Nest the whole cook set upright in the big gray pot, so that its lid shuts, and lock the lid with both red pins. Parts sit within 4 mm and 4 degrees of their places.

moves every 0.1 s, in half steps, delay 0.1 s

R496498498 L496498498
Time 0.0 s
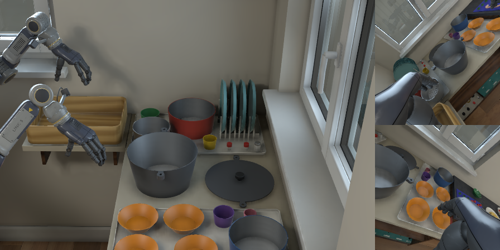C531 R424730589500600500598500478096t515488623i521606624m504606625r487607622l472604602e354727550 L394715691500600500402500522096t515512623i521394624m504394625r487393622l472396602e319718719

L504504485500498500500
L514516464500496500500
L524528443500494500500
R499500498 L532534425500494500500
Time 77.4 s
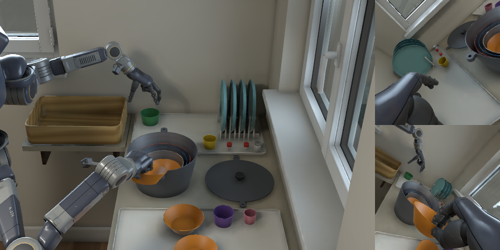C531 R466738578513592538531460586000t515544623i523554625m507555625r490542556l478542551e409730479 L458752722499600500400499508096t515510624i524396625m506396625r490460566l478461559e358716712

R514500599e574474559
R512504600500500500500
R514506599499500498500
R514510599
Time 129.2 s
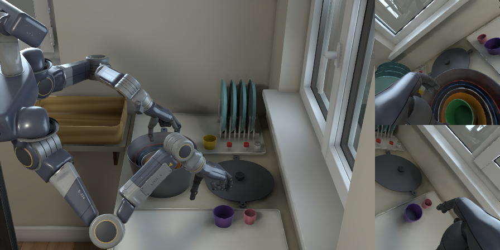C531 R521751573500600500590500543096t515488623i524604625m506606625r490540566l479539560e449743518 L482750650502600500402502482068t515495625i524412625m506412625r490460566l479461559e415711713

R520544530500506500500 L483500550500502500500e453504530
R529562546501508497500i500497500m500494500 L478500575500504500500e429502541
R536572553501508494500i500502499m500494501 L474502590e412504545
R536574553502508496500i500504498m500495500 L473502596500504500500e408508536
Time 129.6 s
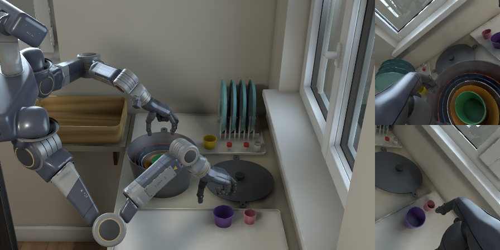C531 R527762580501600500592499539084t515498624i523595627m506600625r490540566l479539560e450745522 L478750662502600500401502484068t515495625i524412625m506412625r490460566l479461559e406712719

R533568548502506496500t500501501i500506498m500499500 L473500596e406506530
R526554538501506497500t500508501i500505499m500498500l500500499 L473500596500502500500e411502522
R518540526501504497500t499500500i501506498m500499500 L471500597501504502500
R509520513501502497500i501502498m500499500 L471500597
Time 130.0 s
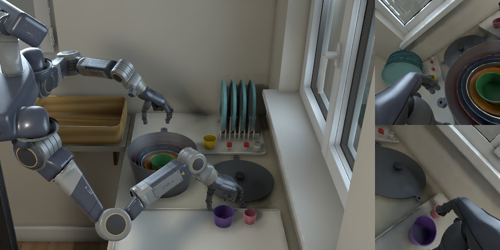C531 R534777590502600501594497535079t515502625i523598627m506595625r490540566l478539559e451748531 L472751686501600500401501487068t515495625i524412625m506412625r490460566l479461560e380713727

Ri500501499l501500500 L473500596498504501500
L473500596e437502499
R499498498i500504498 L473500596501502502500e446498498
L475500587503504501500e459498496
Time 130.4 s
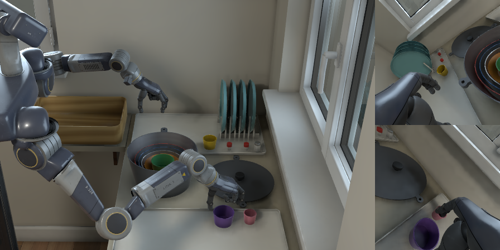C531 R534777591503600501594497534082t515498624i523595627m506595625r490540566l479539559e451748531 L466751708500600500401500489068t515495625i524412625m506412625r490460566l479461560e366714727

Rt500505501i500507498m500498500 L478500575
Rt501515501i500502500m500493500r500500498l500501498 L483500560501502502500
Rt501524501i500496501m500488500r500500497l501500497 L486500543
Rt500494499i501501499m500503500r500500501l500500501 L493500522
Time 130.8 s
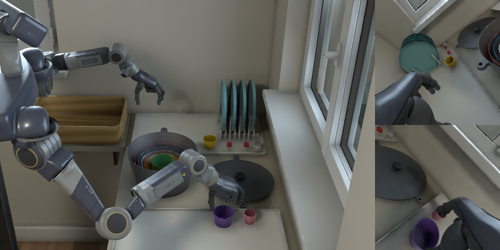C531 R535777591503600501594497534065t515512625i523596627m506588625r490540564l479539558e451748531 L463751722500600500400500491068t515495625i524412625m506412625r490460566l479461560e360715726

Ri501499498l500500502 L496498505
Rr500500502l500500502
Ri500500498
hold
